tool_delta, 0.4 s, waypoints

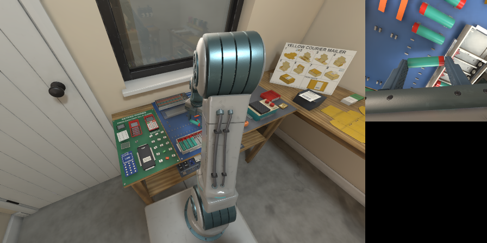R 70 525 507, 0 100 0, 83 0 -55, 64. Base. Camera 586, 0 72 69, 100 0 0

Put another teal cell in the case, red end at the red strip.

R471522489500499404489 B500500500
